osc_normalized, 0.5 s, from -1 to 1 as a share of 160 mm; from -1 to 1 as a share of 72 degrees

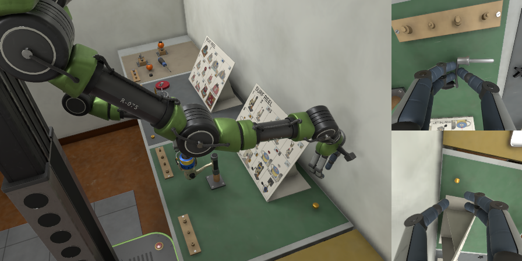R 750 -261 983, 0 0 -100, -97 -26 0, 28, tips 0 -23 145, 12 22 147, -12 22 147. L 372 207 836, 0 -1 -100, 23 97 -1, 0, tips 0 9 145, 12 -9 146, -12 -8 147. Base. Camera 217 -796 1725, 18 76 -62, 94 -31 -10

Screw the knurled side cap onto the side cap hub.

[-0.001, 0.003, -0.131, 0.000, 0.000, 0.000, 0.55, 0.000, 0.000, 0.000, 0.000, 0.000, 0.000, 0.000, 0.000, 0.000, 0.000, -0.002, 0.007, 0.000, 0.000, 0.000, 1.00, 0.000, 0.000, 0.000, 0.000, 0.000, 0.000, 0.000, 0.000, 0.000, 0.000, 0.000, 0.000]
